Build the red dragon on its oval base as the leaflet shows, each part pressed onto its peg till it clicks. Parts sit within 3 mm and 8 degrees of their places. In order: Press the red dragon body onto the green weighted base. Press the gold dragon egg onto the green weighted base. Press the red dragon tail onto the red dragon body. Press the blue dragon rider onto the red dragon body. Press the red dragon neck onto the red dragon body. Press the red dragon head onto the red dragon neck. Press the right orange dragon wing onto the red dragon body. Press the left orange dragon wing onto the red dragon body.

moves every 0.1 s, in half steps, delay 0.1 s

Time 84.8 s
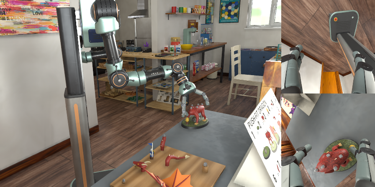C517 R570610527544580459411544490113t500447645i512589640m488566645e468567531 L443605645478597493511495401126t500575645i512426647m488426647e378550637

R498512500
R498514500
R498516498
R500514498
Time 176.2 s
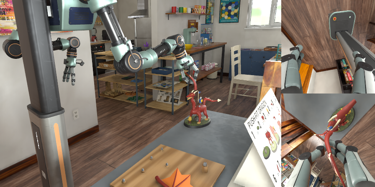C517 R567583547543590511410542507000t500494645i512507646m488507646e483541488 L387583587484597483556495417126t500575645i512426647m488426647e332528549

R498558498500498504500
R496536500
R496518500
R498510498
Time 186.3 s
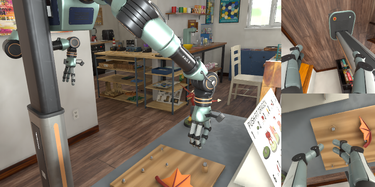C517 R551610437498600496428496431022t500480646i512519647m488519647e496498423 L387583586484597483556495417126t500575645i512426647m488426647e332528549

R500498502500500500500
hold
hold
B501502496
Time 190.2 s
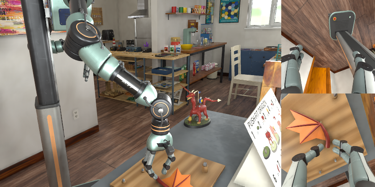C517 R510626414496600498409496460022t500480646i512519647m488519647e454517432 L407583610479597490524495403126t500575645i512426647m488426647e343528594

R498518500
R498510500
hold
R498500502500500500500
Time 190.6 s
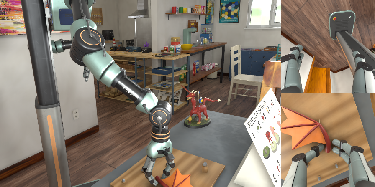C517 R510630414496600497409496459021t500481645i512519647m488519647e455520435 L407583610479597490524495403126t500575645i512426647m488426647e343528594

hold
hold
Rt500505500i500495500m500495500
hold
Ri500494500m500495500
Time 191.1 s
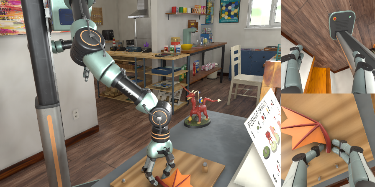C517 R510630414497600498409496459015t500483645i512516647m488516647e455520435 L407583610479597490524495403126t500575645i512426647m488426647e343528594

Rt500505500i500494500m500495500
Rt500505500i500494500m500495500
Rt500499500i500499500m500495500
Rt500504498i500496498m500496498
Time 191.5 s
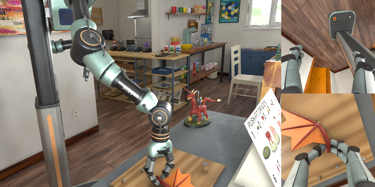C517 R510630414497600498409496459010t500485646i512513648m488513647e455520435 L407583610479597490524495403126t500575645i512426647m488426647e343528594

Rt500513494i500490495m500491496
Rt500521490i500485493m500487493
Rt500522489i500484493m500485493
R498492500
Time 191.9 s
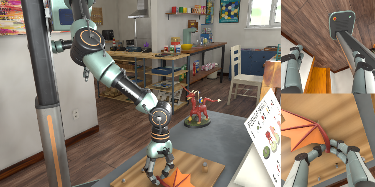C517 R510630414496600498409496459007t500487645i512511646m488511646e455520435 L407583610479597490524495403126t500575645i512426647m488426647e343528594

R498482502t500520490
R498466504500498500500
R496450506500494500500
R495448510498482500500
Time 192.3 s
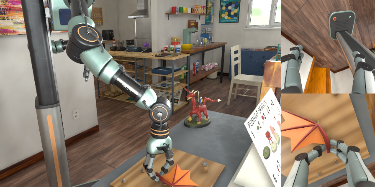C517 R509624414496600497409495458007t500487645i512511646m488511646e452514429 L407583610479597490524495403126t500575645i512426647m488426647e343528594

R495458512494460500500
R495470514492442499500
R497478514492432501500
R501482514490428501500
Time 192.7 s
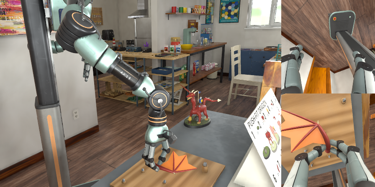C517 R509617416498600491433492427007t500487645i512511646m488511646e450506423 L407583610479597490524495403126t500575645i512426647m488426647e343528594

R503484514490428501500
R503486514488428503500
R505486514488426503500
R507486517488428503500
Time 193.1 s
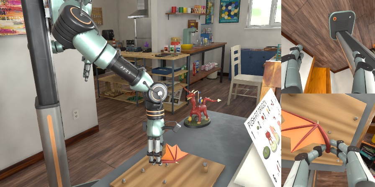C517 R510614419504598483480484403007t500487645i512511646m488511646e449503422 L407583610479597490524495403126t500575645i512426647m488426647e343528594

R509486519486428505500
R510486519484428505500
R510486519484430505500
R512486521482430505500
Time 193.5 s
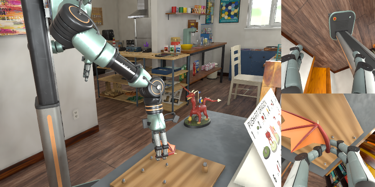C517 R512611422512596476533473410007t500487645i512511646m488511646e447503421 L407583610479597490524495403126t500575645i512426647m488426647e343528594

R514484523480428504500
R516484523480430504500
R516486523479432506500
R518486526475430506500
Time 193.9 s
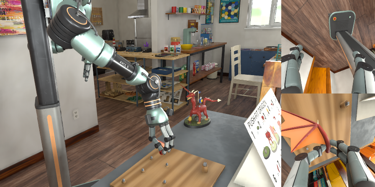C517 R516608427522593470575464444007t500487645i512511646m488511646e445504422 L407583610479597490524495403126t500575645i512426647m488426647e343528594

R520486528473432506500
R522486528471432506500
R522486528471432506500
R522486530469434506500
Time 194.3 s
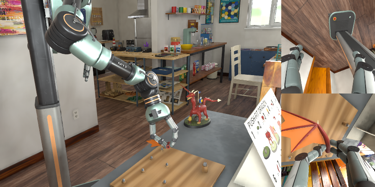C517 R521606433535588466592462496007t500487645i512511646m488511646e442509424 L407583610479597490524495403126t500575645i512426647m488426647e343528594

R522486530467436505500
R521486532463436507500
R523486532461436507500
R523486534461438507500
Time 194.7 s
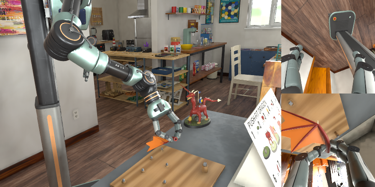C517 R527603439547580464583473548007t500487645i512511646m488511646e438515429 L407583610479597490524495403126t500575645i512426647m488426647e343528594

R523486534459438505500
R523486536455440504500
R523486536454442504500
R523486536452444504500
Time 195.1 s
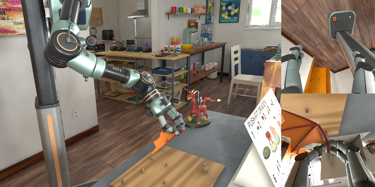C517 R532600446560571464553498585007t500487645i512511646m488511646e434522436 L407583610479597490524495403126t500575645i512426647m488426647e343528594

R521486536450446504500
R521486536448448504500
R519486536446450504500
R517488534448456504500
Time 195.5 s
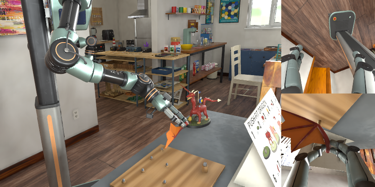C517 R537597454572559464517535592007t500487645i512511646m488511646e430529444 L407583610479597490524495403126t500575645i512426647m488426647e343528594

R516490529454464502500
R510492523466474501500
R505494514480484500500
R502496506
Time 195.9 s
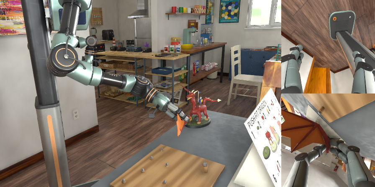C517 R540595459579551465498558581007t500487645i512511646m488511646e428532449 L407583611479597490524495403126t500575645i512426647m488426647e343528594

R500498502498498500500
R500498500
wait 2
R500502500 L500504502
R498514500e500516500 L500516500e500516500
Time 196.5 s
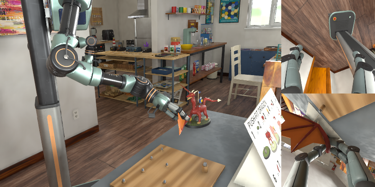C517 R540595459579551466497559581007t500487645i512511646m488511646e428533449 L407583610479597490524495403126t500575645i512426647m488426647e343528594

R498530502e498534500 L500530500e500534500
R498544500e500544502 L498544500e500544498
R500552500e501548508 L498552500e500542496
R500550500e500546506 L498550500e500542496
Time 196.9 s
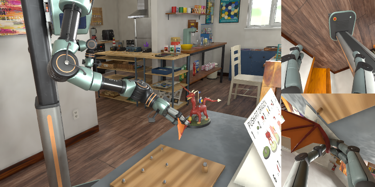C517 R540603459579551466497559581007t500487645i512511646m488511646e428541450 L407591610479597490524495403126t500575645i512426647m488426647e343536594

R500542502e500544502 L500544502e500542500
R500538502e500540500 L500538502e500542502
R498536502e500538498 L500536502e500540502
R498534500e498538498 L500536500e500540502
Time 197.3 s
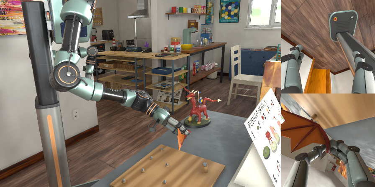C517 R540613459579551466497559581007t500487645i512511646m488511646e428550450 L407601611479597490524495403126t500575645i512426647m488426647e343545594

R498528500e499536492 L498528500e500540504
R500512500e501522492 L498512500e498526504
hold
hold
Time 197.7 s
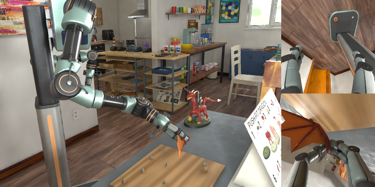C517 R540617459579551466498559581007t500487645i512511646m488511646e428555449 L407605610479597490524495403126t500575645i512426647m488426647e343550594

hold
hold
R496498500486494503500
R490498497471488506500
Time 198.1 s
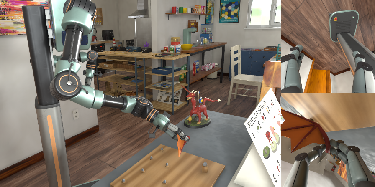C517 R540617459579551465497560580007t500487645i512511646m488511646e428555449 L407605610479597490524495403126t500575645i512426647m488426647e343550594

R482498495457482511500
R476496494443476515500 L500500502
R472496494434474519500
R472496496434476519500
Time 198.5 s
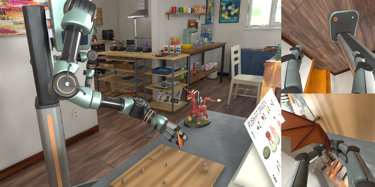C517 R536617457580545460479583552007t500487645i512511646m488511646e424556452 L407605611479597490524495403126t500575645i512426647m488426647e343550595

R474496500436478519500
R476496500434476521500 L500500500
R474498502434476521500
R474498504434478521500
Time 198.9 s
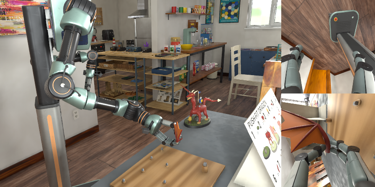C517 R531616457581537455460592503007t500487645i512511646m488511646e419557456 L407605611479597490524495403126t500575645i512426647m488426647e343550594

R473496506434480521500
R475496508436480523500
R475498512434482523500
R475498512434482523500
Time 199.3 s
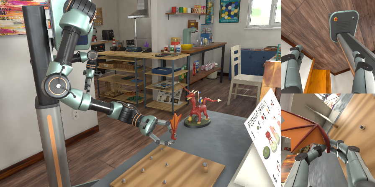C517 R525615458583528452449573455007t500487645i512511646m488511646e414558461 L407605611479597490524495403126t500575645i512426647m488426647e343550594

R475496514434482523500
R475496516436484523500
R474496520434484523500
R476496520436486523500
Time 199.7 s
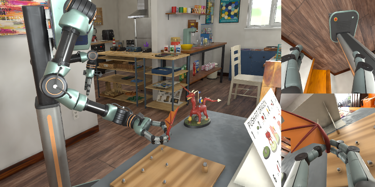C517 R520614462585519451448532421007t500487645i512511646m488511646e409558466 L407605611479597490524495403126t500575645i512426647m488426647e343550594

R480498518446488520500
R485498515457490515500
R489498509473494510500
R494498505486496505500
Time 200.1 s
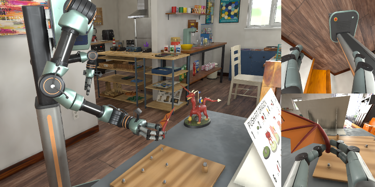C517 R516614465587512452453493412007t500487645i512511646m488511646e407558470 L407605611479597490524495403126t500575645i512426647m488426647e343550594

hold
hold
hold
hold
R502500500
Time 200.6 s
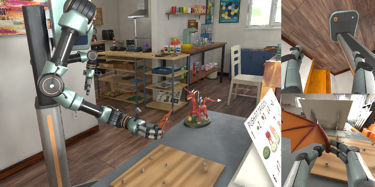C517 R515614466588512453454489412007t500487645i512511646m488511646e406558470 L407605611479597490524495403126t500575645i512426647m488426647e343550594

hold
R502500498
hold
R500500500i500485494m500484493
hold
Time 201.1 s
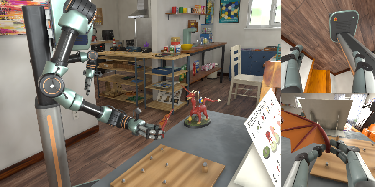C517 R516614466588512453454489412007t500487645i512511646m488511646e407558470 L407605611479597490524495403126t500575645i512426647m488426647e343550594

R500502500
R500518500502502500500
R500536500506502498500
R500540502506502498500
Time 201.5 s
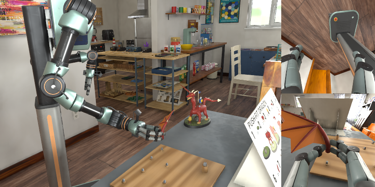C517 R516618466587512453453491412007t500487645i512511646m488511646e409559471 L407605611479597490524495403126t500575645i512426647m488426647e343550594

R500536502504502498500
R500526500
R498514500
hold
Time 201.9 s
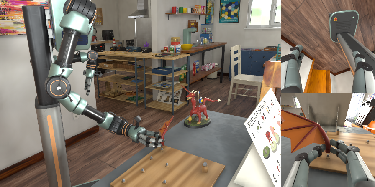C517 R516624466587512452452493412007t500487645i512511647m488511646e412561474 L407605611479597490524495403126t500575645i512426647m488426647e343550594

R500500500
hold
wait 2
R500504502500502500500
R498508504500504500500
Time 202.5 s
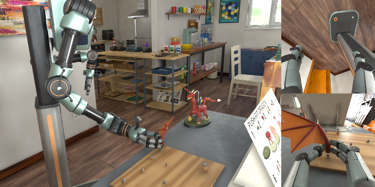C517 R516624466587512452452493413007t500487645i512511647m488511646e412562474 L407605611479597490524495403126t500575645i512426647m488426647e343550594

R500508504
R500508502
R500508500
R500508500
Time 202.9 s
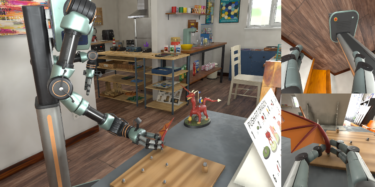C517 R515626466586512450451493413007t500487645i512511647m488511646e413562476 L407605611479597490524495403126t500575645i512426647m488426647e343550594

R500508500
R498510500
hold
hold
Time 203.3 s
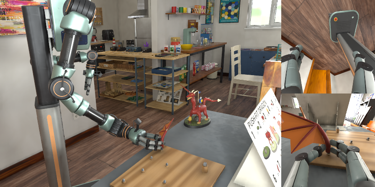C517 R515627466586511450451493413007t500487645i512511646m488512646e414563476 L407606611479597490524495403126t500575645i512426647m488426647e343550594

hold
R498506500
R498504502
R496504500
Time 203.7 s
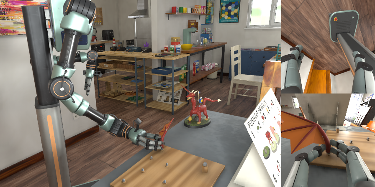C517 R515627467586511450451493413007t500487645i512511646m488512646e414563476 L407606611479597490524495403126t500575645i512426647m488426647e343550594

hold
R496504498
R498504496
hold
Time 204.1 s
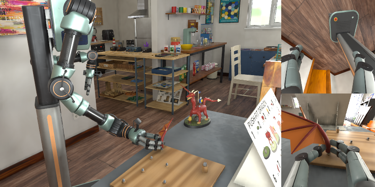C517 R515627466586511451451493413007t500487645i512511647m488512646e414563476 L407606611479597490524495403126t500575645i512426647m488426647e343550594

R498504496
hold
R498504496500502500500
hold
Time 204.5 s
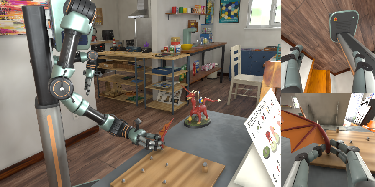C517 R515627466586511450451493413007t500487645i512511647m488512646e414563476 L407606611479597490524495403126t500575645i512426647m488426647e343550594

hold
R500504498
R502504498
hold
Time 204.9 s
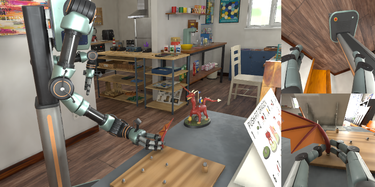C517 R515627466586511450450493413007t500487645i512511647m488512646e414563476 L407606611479597490524495403126t500575645i512426647m488426647e343550594

R502504500
hold
R502504502
Rt500519491m500483492
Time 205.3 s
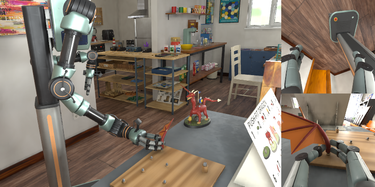C517 R516627466586511450450493414007t500487645i512511647m488512646e414563476 L407605611479597490524495403126t500575645i512426647m488426647e343550594

hold
hold
hold
R500502504
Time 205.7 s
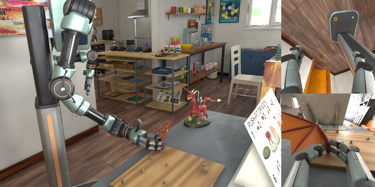C517 R516627466586511450450493414007t500488645i512511647m488512647e415563476 L407605611479597490524495403126t500575645i512426647m488426647e343550594

hold
R498502504
hold
R496502504
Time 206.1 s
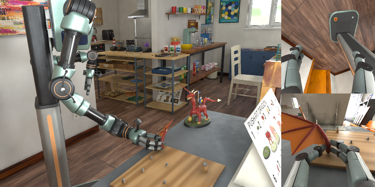C517 R516627466586511450450493414007t500488645i512511647m488512647e414563476 L407605610479597490524495403126t500575645i512426647m488426647e343550594

hold
hold
hold
R498494502
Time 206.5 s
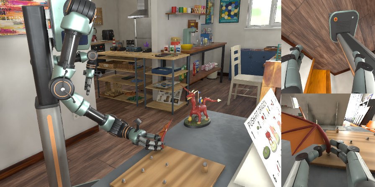C517 R515627466586511450450493414007t500488645i512511647m488512647e414563477 L407605610479597490524495403126t500575645i512426647m488426647e343550594

R498486502
R498482502
R498486500
R500492500
